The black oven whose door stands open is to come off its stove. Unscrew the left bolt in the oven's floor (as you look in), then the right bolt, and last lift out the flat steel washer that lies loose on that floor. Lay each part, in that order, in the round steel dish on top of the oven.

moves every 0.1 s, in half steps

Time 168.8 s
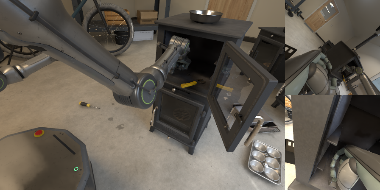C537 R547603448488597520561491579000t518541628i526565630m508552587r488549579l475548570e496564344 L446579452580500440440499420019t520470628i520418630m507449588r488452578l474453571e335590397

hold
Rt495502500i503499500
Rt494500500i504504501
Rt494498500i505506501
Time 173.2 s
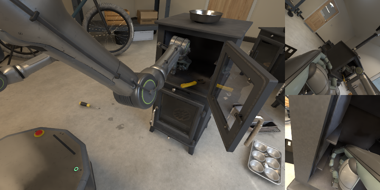C537 R548604448488597520561492579000t509542627i533567630m508552587r488549579l475548570e496564344 L446579452580500440440499420019t520470628i520418630m507449588r488452578l474453571e335590397

Rt505496500i496505500
Rt510496500i491505500
Rt511497500i490503500
Rt507499500i494500500
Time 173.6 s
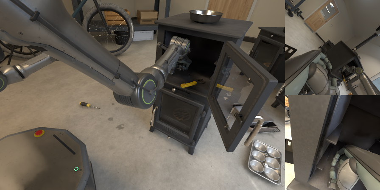C537 R548604448488597520561492579007t520537627i523572630m508552587r488549579l475548570e496564344 L446579452580500440440499420019t520470628i520418630m507449588r488452578l474453571e335590397

Rt503504499i498494499
Rt501509497i501490497
Rt501511497i502489497
Rt499509498i502492497
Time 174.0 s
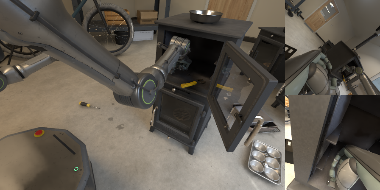C537 R548604448488597520561491579002t522540628i522567630m508552587r488549579l475548570e496564344 L446579452580500440440499420019t520470628i520418630m507449588r488452578l474453571e335590397

Rt498509497
Rt497509496i502491495
Rt497509496
Rt496510496i502491495
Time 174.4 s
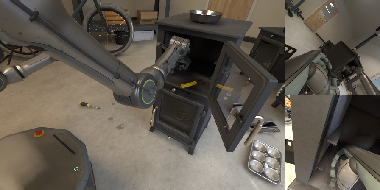C537 R548603448488597520561491579001t519541628i524566630m508552587r488549579l475548570e496564344 L446579452580500440440499420019t520470628i520418630m507449588r488452578l474453571e335590397

Rt497510496i502491495
Rt497511497
Ri501491496
R503500499t499511496i499492496
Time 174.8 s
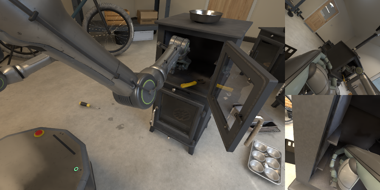C537 R547603448488597520561492579000t515543628i529562629m508552587r488549579l475548570e496564344 L446579452580500440440499420019t520470628i520418630m507449588r488452578l474453571e335590397

Rt495501499i503501500
Rt493498499i504507501
R504500500t495497500
Rt502495500i499506500
